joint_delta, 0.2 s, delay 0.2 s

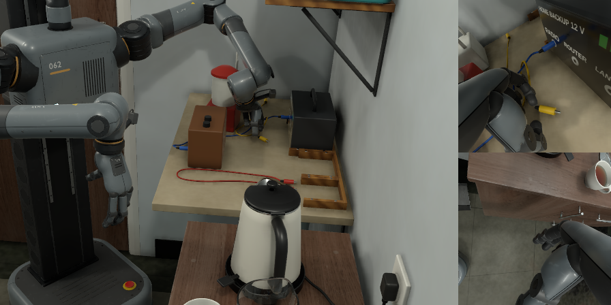R joints 72 63 -61 93 -97 97 -144, 503 -170 105, -55 -18 -82, 83 4 -56, 96, tips 17 -13 122, 29 106 124, 6 107 124, -18 107 121. L joints 74 105 -92 113 -105 89 -21, 399 466 29, 24 4 -97, 62 -77 12, 12, tips 17 -27 108, 26 -66 109, 6 -44 75, -13 -40 67. Torso joints 577. Base. Camera 1423 -713 798, -61 63 -48, 70 72 5

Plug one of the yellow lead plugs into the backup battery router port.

Rt500500500i500500500m500500500r500500500 L489521497511474459444501t500500500i500500501m500500500r500500500 B500500500
